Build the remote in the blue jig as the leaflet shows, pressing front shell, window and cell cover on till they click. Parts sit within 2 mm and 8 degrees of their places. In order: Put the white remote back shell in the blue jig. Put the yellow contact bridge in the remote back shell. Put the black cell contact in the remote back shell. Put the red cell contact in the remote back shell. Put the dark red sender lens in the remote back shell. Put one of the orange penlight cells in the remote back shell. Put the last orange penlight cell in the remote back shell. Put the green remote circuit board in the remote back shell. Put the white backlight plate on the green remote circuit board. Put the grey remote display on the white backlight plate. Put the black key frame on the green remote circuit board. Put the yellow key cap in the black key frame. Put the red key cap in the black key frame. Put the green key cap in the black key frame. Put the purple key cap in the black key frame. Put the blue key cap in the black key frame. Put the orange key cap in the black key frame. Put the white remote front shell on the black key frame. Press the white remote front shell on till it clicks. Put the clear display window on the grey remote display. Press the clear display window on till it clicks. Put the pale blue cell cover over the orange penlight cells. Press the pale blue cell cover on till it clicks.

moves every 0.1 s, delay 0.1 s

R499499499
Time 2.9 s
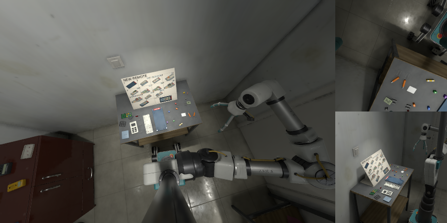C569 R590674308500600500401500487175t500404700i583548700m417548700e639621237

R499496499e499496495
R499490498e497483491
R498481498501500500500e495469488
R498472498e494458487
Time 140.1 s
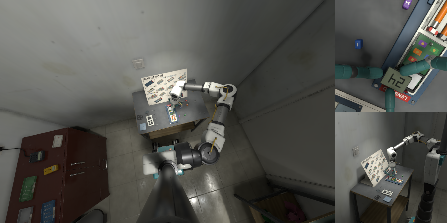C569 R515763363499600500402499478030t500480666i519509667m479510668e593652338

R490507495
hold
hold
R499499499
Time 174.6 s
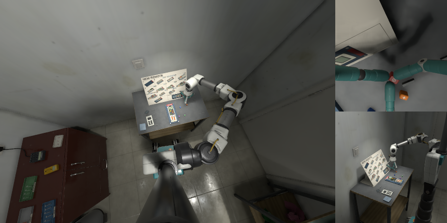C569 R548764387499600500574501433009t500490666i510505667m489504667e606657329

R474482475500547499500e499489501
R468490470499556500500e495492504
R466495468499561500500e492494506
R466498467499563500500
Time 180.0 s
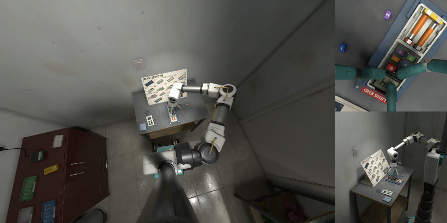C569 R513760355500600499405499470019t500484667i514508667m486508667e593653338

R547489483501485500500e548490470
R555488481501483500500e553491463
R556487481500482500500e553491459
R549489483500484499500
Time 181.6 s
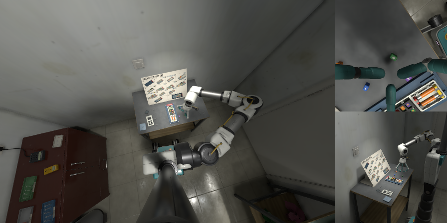C569 R542756346500600500419500441020t500483667i514509667m486508667e619650317

R507538496500504500500e500515500
R506537496500504500500e499513501
R504530497
R502521498
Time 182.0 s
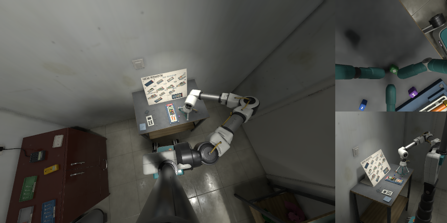C569 R544766345500600500417500445020t500483667i514509667m486508667e619654318

R500513498
R499507498
hold
hold
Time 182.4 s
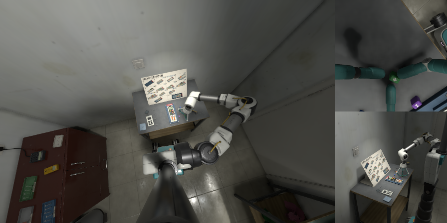C569 R545771345500600500416500445020t500483667i514509667m486508667e618656319

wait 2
Rt500505500i496497500m504498500
R498499499
Rt500505500i496497500m504498500
Rt500501500i499500500m501500500
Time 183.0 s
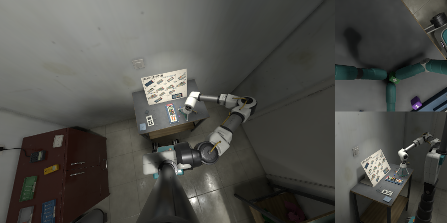C569 R545771345500600500416500445013t500488667i511506667m488506667e618656319

Rt500502499i498499499m503499499
hold
Rt500502499i497498499m503498499
hold
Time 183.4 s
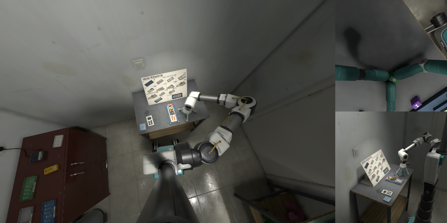C569 R544772345500600500416500445009t500490667i511505667m490506667e618656319

Ri497499499
hold
hold
R499493498
R499486498
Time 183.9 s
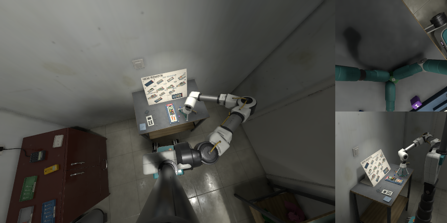C569 R544771345500600500416500445008t500491666i510504667m490505667e618656319

R499478499
R499473499500499500500
R494471500500488500500
R487472499500475500500e498488502
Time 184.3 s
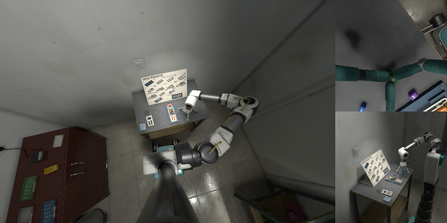C569 R544765345500600500417500444008t500491666i510504667m490505667e619654318

R480478499500459500500e490488510
R475487499500448500500e484490516
R473494500500442500500
R472498500500439500500
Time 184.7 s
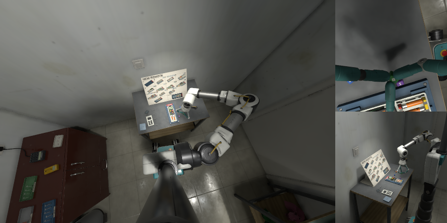C569 R538759345500600500449500414008t500491666i510504667m490505667e617650320

R471498500500438500500
R471499499500438500500e478496519
R471499499501438500500
R471499499501438500500
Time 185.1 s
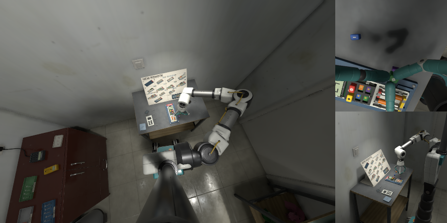C569 R530758345500600499514499401008t500491666i510504667m490505667e609649327

R471499500500438500500
R471499500500438500500e477497516
R471499500500438500500
R471499499500438500500
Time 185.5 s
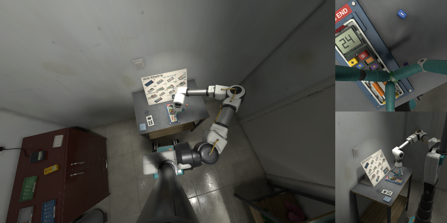C569 R521759345500600500574500432008t500491666i510504667m490505667e601648333

R472499499500440500500
R474499499500444500500e480500511
R478500499500451501500e481498509
R481502499500459501500e486500507
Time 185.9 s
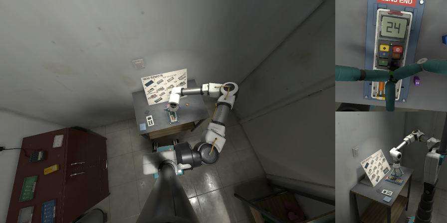C569 R512759345500600500600500498008t500491666i510504667m490504667e591648339

R487506499500472500500
R492508499500484500500
R497507499
hold
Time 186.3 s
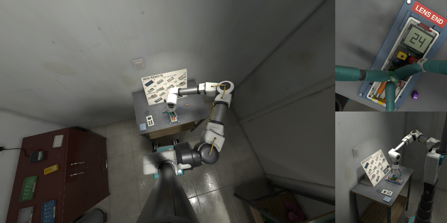C569 R509761345500600500598500522008t500491666i510504667m490504667e587649341

hold
R499500499
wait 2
R499501500501501502500
R500502500501503504500
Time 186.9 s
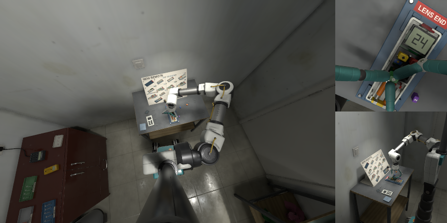C569 R509762345500600500597500523008t500491666i510504667m490504667e587649341

R500504500501503505500
R500504499
R500505499
R499505498500500500500
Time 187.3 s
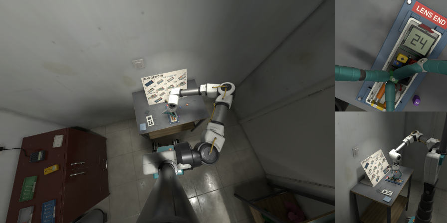C569 R508763346496600501598504520008t500491666i510504667m490504667e590650339

R499505499
R499505499
R499504499
R499504499
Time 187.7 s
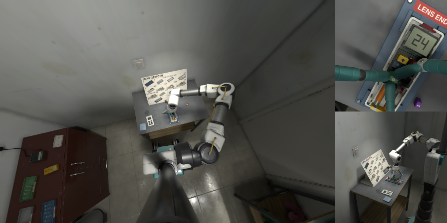C569 R508765346496600501598504520008t500491666i510504667m490504667e590652340

hold
hold
hold
hold
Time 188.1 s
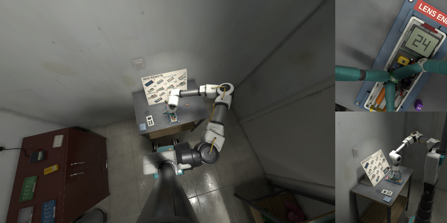C569 R508766346496600501598504520008t500491666i510504667m490504667e590652340

hold
hold
hold
hold
R499498499t500499500i499501499m502501499
